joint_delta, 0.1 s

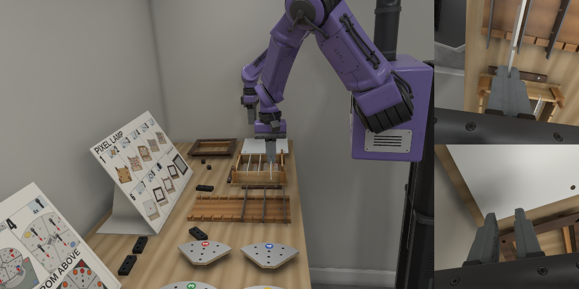R joints 143 19 0 94 -5 -58 18, 531 -341 130, 0 0 -100, 0 100 0, 23. L joints 152 16 35 129 -30 -51 -6, 361 107 135, 0 1 -100, 99 17 0, 2. Torso joints 777. Base. Camera 169 1060 531, 34 -88 -33, -94 -33 -8

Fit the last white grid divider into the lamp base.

L441398577393556485536498 B500500500
